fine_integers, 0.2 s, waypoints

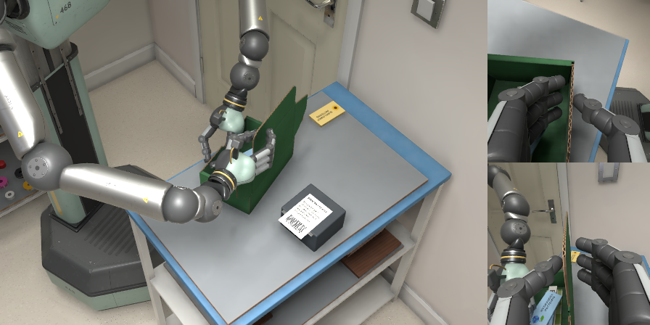R 620 0 1054, -1 100 -8, 100 1 1, 16, tips 0 -17 144, 23 18 147, 0 18 147, -23 18 147. L 472 10 868, 1 -70 -71, -100 -1 0, 12, tips 0 14 143, 23 -14 146, 0 -15 146, -23 -15 146. Base. Camera 1091 -815 2137, -33 53 -78, 85 53 0
61999,-15,105413,-12577,-12813,-11651,1638,0,-1651,14434,2303,1760,14664,0,1757,14659,-2303,1754,14652,47188,1041,86812,17789,-17555,7304,1152,0,1411,14313,2303,-1368,14575,0,-1511,14584,-2303,-1463,14601,0,0,0

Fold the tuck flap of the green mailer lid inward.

61979,-59,105441,-12553,-12799,-11643,510,0,-1092,14450,2303,1002,14655,0,1039,14653,-2303,1037,14646,47195,1065,86860,17710,-17515,7445,1105,0,1754,14456,2303,-843,14685,0,-1235,14663,-2303,-1147,14685,6,1,2
